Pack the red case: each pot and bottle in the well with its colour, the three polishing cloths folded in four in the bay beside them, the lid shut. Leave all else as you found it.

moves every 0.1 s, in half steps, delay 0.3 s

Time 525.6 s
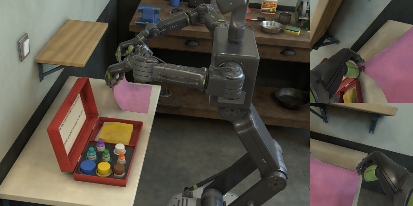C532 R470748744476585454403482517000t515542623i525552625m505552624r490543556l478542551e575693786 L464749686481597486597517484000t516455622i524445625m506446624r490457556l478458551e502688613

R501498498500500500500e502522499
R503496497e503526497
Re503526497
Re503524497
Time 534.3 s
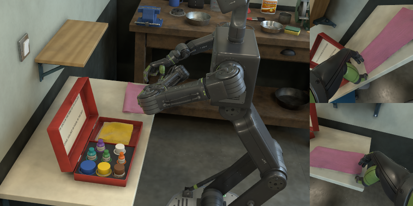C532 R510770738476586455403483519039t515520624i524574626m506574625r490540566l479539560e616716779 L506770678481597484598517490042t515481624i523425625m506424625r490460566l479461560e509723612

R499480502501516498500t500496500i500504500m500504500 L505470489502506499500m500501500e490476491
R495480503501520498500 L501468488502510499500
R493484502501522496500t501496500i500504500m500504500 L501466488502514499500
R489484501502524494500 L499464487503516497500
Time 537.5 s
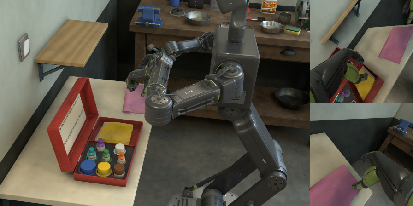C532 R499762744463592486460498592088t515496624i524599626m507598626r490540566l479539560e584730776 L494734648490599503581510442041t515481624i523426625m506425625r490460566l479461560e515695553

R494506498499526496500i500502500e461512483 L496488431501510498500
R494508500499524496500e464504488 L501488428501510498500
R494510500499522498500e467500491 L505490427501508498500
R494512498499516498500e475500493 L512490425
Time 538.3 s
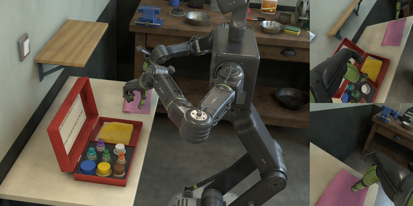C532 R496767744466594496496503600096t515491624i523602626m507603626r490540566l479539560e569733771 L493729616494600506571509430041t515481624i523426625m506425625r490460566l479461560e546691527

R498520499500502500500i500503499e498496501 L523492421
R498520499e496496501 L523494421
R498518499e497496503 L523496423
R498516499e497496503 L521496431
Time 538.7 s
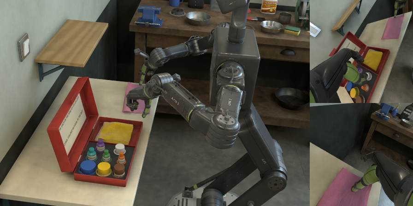C532 R495770743466594496499503600096t515490624i523602626m507604626r490540566l479539560e567733771 L497728601494600506571509430041t515481624i523426625m506425625r490460566l479461560e565689521

R500514500e497494503 L518494443
R500510500e497492505 L513496460
R499506502e497492505 L507498475
L503498488
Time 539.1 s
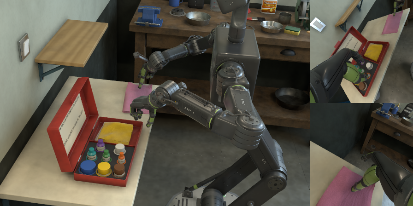C532 R494775743466594497500503600096t515490624i523603625m507604626r490540566l479539560e566732771 L502727583494600507571509430041t515481624i523426625m506425625r490460566l479461560e583688519

Rt501500500
hold
hold
hold
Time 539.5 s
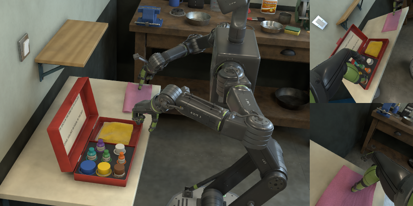C532 R494777743466594497500503600096t514490623i523603625m507604626r490540566l479539560e566731771 L504726577494600507571509430041t515481624i523426625m506425625r490460566l479461560e588688520

hold
R499502504 L501500504
hold
hold
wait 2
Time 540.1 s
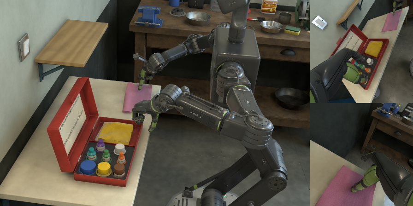C532 R494777743466594496500504600096t515489623i523603625m507604626r490540566l479539560e566731771 L504727577494600506571509430041t515481624i523426625m506425625r490460566l479461560e588688520

Re497490505
R501502502t500502501
Re497488505
R501502502498498499500t499503501
R499504504496498501500e500486508
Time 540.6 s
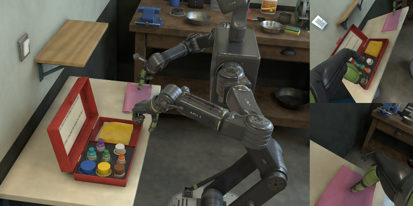C532 R494777744466594496500504600096t516488623i523603625m507604626r490540566l479539560e565730772 L504727577494600506571509430041t515481624i523426625m506425625r490460566l479461560e588688520

R500506508494500500500e503484511
R501506511492500500500t498504501e507480514
R501510513488500499500
R500510516485500500500
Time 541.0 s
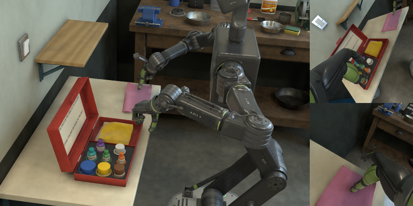C532 R494777744466594494499506600096t516488623i523603625m507604626r490540566l479539560e565727773 L504727577494600506571509430041t515481624i523426625m506425625r490460566l479461560e588688520

R502512517485500500500t498505501
R502510517485500500500t498506501
R502510515484502500500
R500512515482500499500
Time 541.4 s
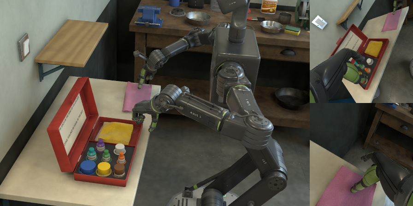C532 R494779746466593486499515599096t516487623i523603625m507604626r490540566l479539560e568723776 L504727577494600506571509430041t515481624i523426625m506425625r490460566l479461560e588688520

R500512515480500499500t498506501
R502514515480500499500
R503514513479500501500t498506501
R503514513479500501500t498505501
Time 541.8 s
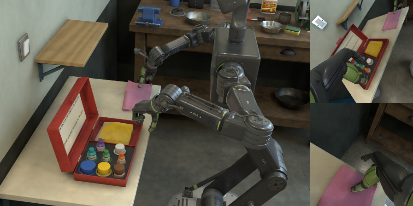C532 R494781748466590472499530595096t515489623i523603625m507604626r490540566l479539560e572720779 L504727577494600506571509430041t515481624i523426625m506425625r490460566l479461560e588688520

R501516513480500499500
R501516513478500498500
R503516513478500498500
R503514513479500501500t497505501
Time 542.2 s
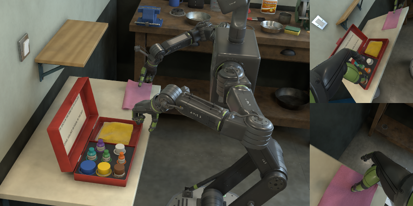C532 R494783750466584457499545589096t516490623i523603625m507604626r490540566l479539560e577717781 L504727577494600506571509430041t515481624i523426625m506425625r490460566l479461560e588688520

R501514511477500500500
R502514509477500500500
R502514509477500500500
R502514507478500498500
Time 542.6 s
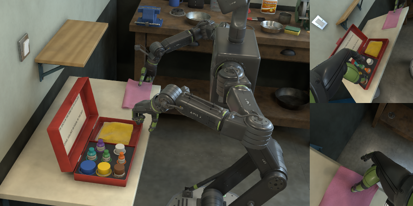C532 R494785751466575444499560580096t515489623i523603625m507604626r490540566l479539560e580714783 L504727577494600506571509430041t515481624i523426625m506425625r490460566l479461560e588688520

R502512507478498498500t499506501
R503512505477498500500
R502514507477500500500
R502514507477500500500
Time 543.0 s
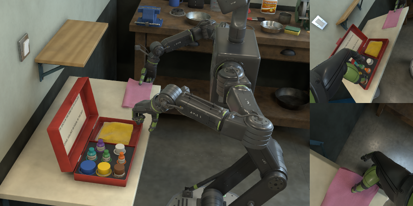C532 R494787752466566433500572570096t514488623i523603625m507604626r490540566l479539560e581714783 L504727577494600506571509430041t515481624i523426625m506425625r490460566l479461560e588688520

R501514504480500499500t499505501
R501514504482500499500
R501510504487500501500
R501508502492500500500
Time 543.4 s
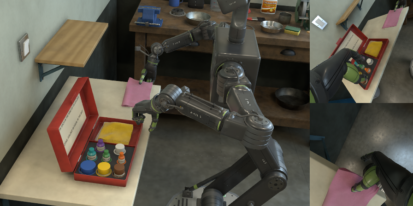C532 R494788752466553422499583556096t514490623i523603625m507604626r490540566l479539560e582715783 L504727577494600506571509430041t515481624i523426625m506425625r490460566l479461560e588688520

Rt500505501
hold
hold
R501502502t500508502i500499500m500498500
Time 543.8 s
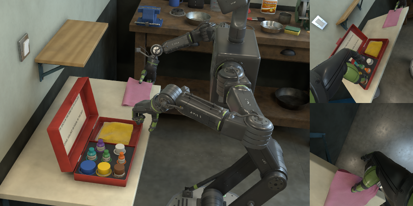C532 R494790753466543417499589546096t514489623i523603625m507604626r490540566l479539560e582717782 L504727577494600506571509430041t515481624i523426625m506425625r490460566l479461560e588688520

R501500502t500508503i500496500m500496500
R501496502498500499500t500509503i500501500m499500500
R502490501496500499500t500514503i500501500m500498500r500500498l500500498
R502488501494500498500t500502501i501502499m500496500r499500500l500500499
R502486501494500500500i501495499r500500501
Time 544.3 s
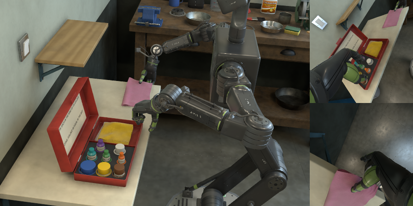C532 R494789753466543416499589546095t515489623i523597627m507601626r490540566l479539560e582717782 L504727577494600506571509430041t515481624i523426625m506425625r490460566l479461560e588688520

R500484500494500500500i500499499m500496500l500500501
R501484498494500500500i500498499m500496500
R501486498492500500500i500496500m500495500
R502490499489500501500m500495500
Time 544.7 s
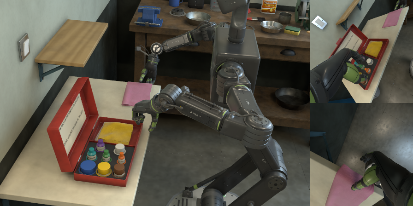C532 R494787753466540415500591542089t515493624i524596626m506598626r490540566l479539559e582716782 L504727577494600506571509430041t515481624i523426625m506425625r490460566l479461560e588688520

R500492500489500501500i500495500m500495500
R501492498487500501500i500496500m500495500
R501492498488498499500i500496500m500495500
R502494499488498499500i500496500m500495500
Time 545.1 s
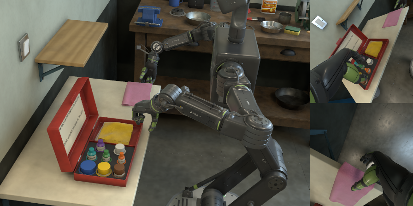C532 R495784753466534412500593536085t515492624i524592626m506592625r490540566l479539560e583716782 L504727577494600506571509430041t515481624i523426625m506425625r490460566l479461560e588688520

R501494498487500501500i500496500m500495500
R501494498487502501500i500496500m500495500
R502494499490500499500i500496500m500496500
R502494499490500499500i500495500m500495500
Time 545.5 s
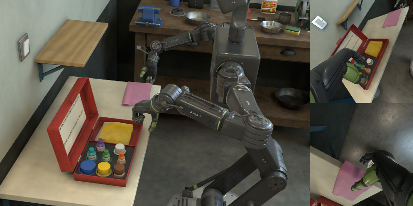C532 R495783752467526409500596528079t515492624i524587626m506585626r490540566l479539560e582718782 L504727577494600506571509430041t515481624i523426625m506425625r490460566l479461560e588688520

R501494498491500502500i500495500
R501494498494500500500i500495500m500495500
Ri500495500
R501496498498500499500t500506501i500498499m500498499r500500499l500500499
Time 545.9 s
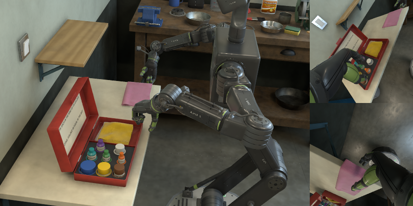C532 R495782752466519408500598520073t515492624i524581626m506580626r490540566l479539560e582719781 L504727577494600506571509430041t515481624i523426625m506425625r490460566l479461560e588688520

R501496498t500505500i500496500m500497500r499500500l501500500
R500494500t500511500i500495500m500495500l501500500
R502494501t500510499
R502494501t500510500i500495500m500495500
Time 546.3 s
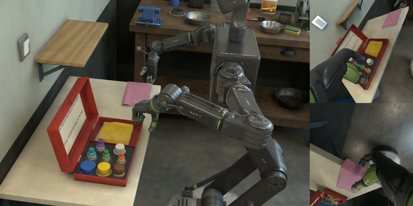C532 R495781752466516407500598517065t515496625i524576625m506575625r490540566l479539559e582719781 L504727577494600506571509430041t515481624i523426625m506425625r490460566l479461560e588688520

R501496498t500511500i500496500
R501494498t500512500i500495500m500495500r501500500
Rt500512500i500496500
R500496500t500513500
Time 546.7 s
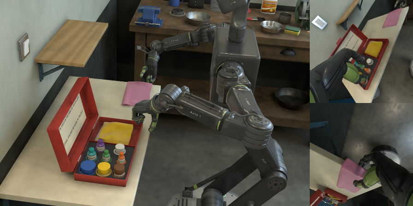C532 R495780752466516407500598517047t515508625i524570625m506570625r490540566l479539559e582719781 L504727577494600506571509430041t515481624i523426625m506425625r490460566l479461560e588688520

R500496500t500502500m500498500
Rt501507498i500494499m500494498r500500498l500500499
R502496499t500503500i500499500m500499500r499500500l499500500
Rt501511498i499497499m500497499r499500499l500500499
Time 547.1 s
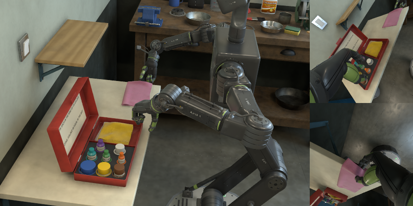C532 R495779751466516407500598517028t515523625i524565625m506565625r491540566l479539559e582719781 L504727577494600506571509430041t515481624i523426625m506425625r490460566l479461560e588688520

Rt500502501i500503501m500503501r500500501l500500501
R500498500
Rt499498501m500503501
Ri500501500
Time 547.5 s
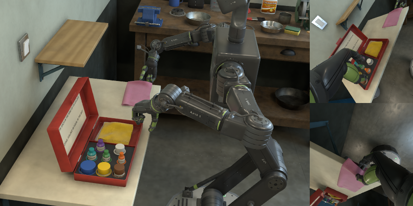C532 R495779751466516407500598517020t515528624i523563625m506562625r490540566l478539559e582718782 L504727577494600506571509430041t515481624i523426625m506425625r490460566l479461560e588688520

hold
hold
hold
R501498498
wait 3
Rt500504499i500498499m500498499
Rt501510498i500495499m500496499r500500498l500500498
Rt500502500i500499500m500499500r500500499l501500500
Rt500506498i500497499m500497499r500500499l500500499
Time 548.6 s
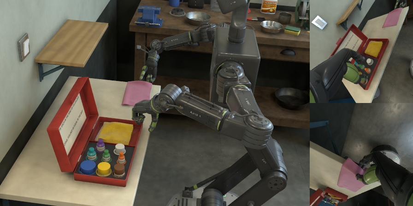C532 R495779751466516407500598517022t515528625i523565626m506565625r490540566l479539560e582718782 L504727577494600506571509430041t515481624i523426625m506425625r490460566l479461560e588688520

Rt501511497i499494499m500494498r500500497l500500498
Rt501514495i499493498m500493497l501500497
Rt501510497m500495498r500500497l501501497
Ri500496499m500497499r500500497
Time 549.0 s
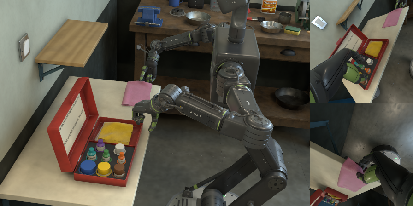C532 R495779751466516407500598517011t515536623i523561624m506562624r490540565l479539559e582718782 L504727577494600506571509430041t515481624i523426625m506425625r490460566l479461560e588688520

Rt501505499l500500498
Rm500497500r500500497l500500498
Rt500506498i499495499l500500498
Rt500507497i499494498m500496499r500501497l500501498
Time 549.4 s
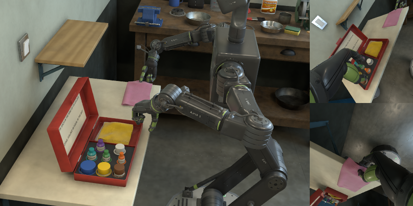C532 R495779751466516407500598517000t516544621i523557624m506556622r490540561l479540555e582718782 L504727577494600506571509430041t515481624i523426625m506425625r490460566l479461560e588688520

Rl500501498
Ri499494498
Rm499497499r499501499l500501499
hold
Rr499502499
hold
Rt500506498m500498499r500501500
R501498502t500500501i500498500m500501501r500499502l500500502
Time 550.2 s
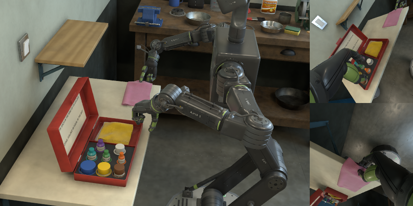C532 R495779751466516407500598517000t516544621i523557624m506554623r490541557l478541551e582718782 L504727577494600506571509430041t515481624i523426625m506425625r490460566l479461560e588688520

R501500502t499490503i500504501m501507502r500498505l501497505
R501500502t499487503i500506501m501509502r500498509l501498504
R501500502t499486502i500509500m501510501l500499503
R501500504i500506500l500500502
Rt500493500i500506500m500506500
R501500502t500496500r500500501l501500502
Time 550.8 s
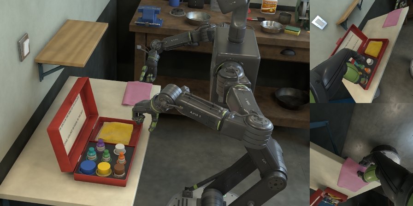C532 R495779752466516407500598517009t515536624i523560625m506560625r490540562l479539555e582719782 L504727577494600506571509430041t515481624i523426625m506425625r490460566l479461560e588688520

R501500502t500495500i500505500m500505500
R501502502l500500502
Rt500495500i500505500m500505500
R501502502l500500501
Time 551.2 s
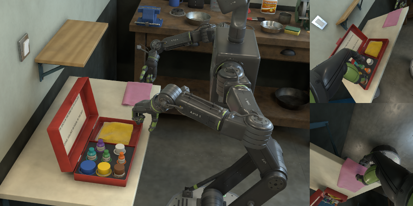C532 R495780753466516407500598517027t515526624i524568625m507568625r490540566l478539558e582719781 L504727577494600506571509430041t515481624i523426625m506425625r490460566l479461560e588688520

R501502504t500494500i500505500m500505500
Rt500496500
R499502502t500495500i500505500m500505500
R501502502i500503500
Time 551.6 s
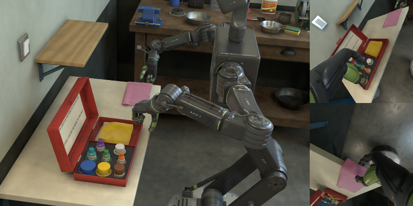C532 R495780753467516407500598517037t515521624i524573625m507573625r490540566l478539559e582719781 L504727577494600506571509430041t515481624i523426625m506425625r490460566l479461560e588688520

R501502502t500495500i500505500m500505500
R501502502
R501502502t500494500i500505500m500505500
R501502502
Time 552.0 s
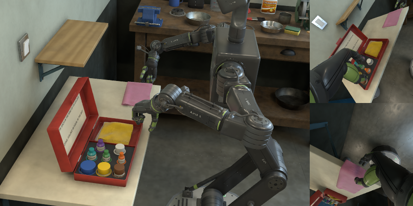C532 R495781754466516407500599517048t515516624i524578625m507579625r490540566l478539559e582720781 L504727577494600506571509430041t515481624i523426625m506425625r490460566l479461560e588688520

R501502502t501495500i500505500m500505500
R499504502
hold
R502502501t500499500
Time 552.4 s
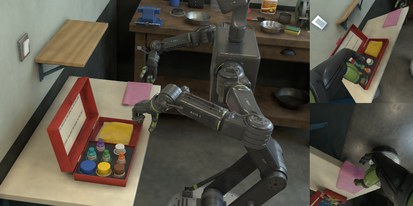C532 R495782754466516407500598517059t514510624i524584625m507584625r490540566l478539559e582720781 L504727577494600506571509430041t515481624i523426625m506425625r490460566l479461560e588688520

R502500501
hold
R500498500
hold
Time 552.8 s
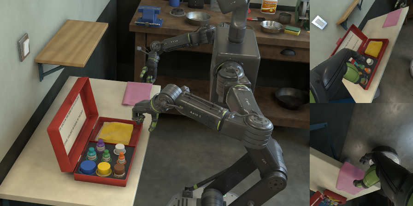C532 R495782755466516407500598517065t515507624i524587625m507587625r490540566l478539559e581721781 L504727577494600506571509430041t515481624i523426625m506425625r490460566l479461560e588688520

hold
Rt500501500i500499500m499499500
R501498496
R500498492t500506500i500497500m500497500r500500499l501500499
R501498490t500503500r500500499l501500500
R501498490t500505500i500497500m500497500
R501498488t500499500i500499500m500499500r500500501
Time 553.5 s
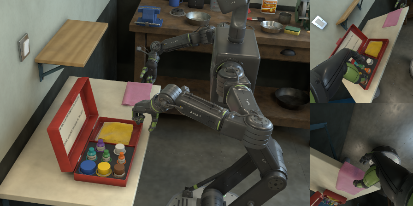C532 R495783755466516407500598517065t515507624i524587625m506587625r490540566l478539559e581721781 L504727577494600506571509430041t515481624i523426625m506425625r490460566l479461560e588688520

R500496485t500505500i500497500m500498500r500500499
R500496485t499500500i500499500m500499500r500500501
R501496488t500505500i500497500m500497500r500500499
R501496488t500500499i500499500m500499500r500500501
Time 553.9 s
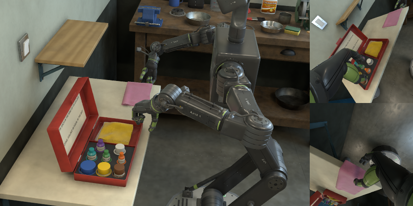C532 R495783752466516407500598517058t515511624i524584625m506584625r490540566l479539559e582720781 L504727577494600506571509430041t515481624i523426625m506425625r490460566l479461560e588688520

R500496492t500499500m500499500
R501494496t500498500m500499500
R501492498
R502490501t500501500r500500499
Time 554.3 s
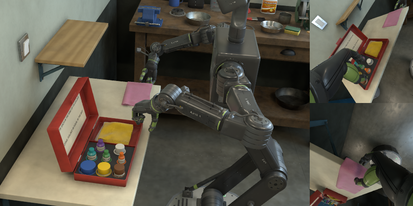C532 R495782749466516407500598517052t515514624i524581625m506582625r490540566l479539559e582720781 L504727577494600506571509430041t515481624i523426625m506425625r490460566l479461560e588688520

R501490504t500506500i500497500m500498500l500500499
R501490504t500501500i500499500m500499500l500500501
R501490504t500505500i500497500m500497500l500500499
R501490502t500501500i500499500m500499500l500500501
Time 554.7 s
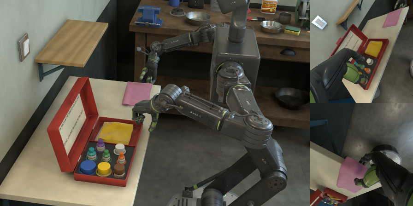C532 R495781749466516407500598517053t515513624i524581625m506581625r490540566l479539559e582719781 L504727577494600506571509430041t515481624i523426625m506425625r490460566l479461560e588688520

R501492502t500499500m500499500
R501492502t500499500
R501492504t500505500i500497500m500497500l500500499
R499492504t500502500l501500500
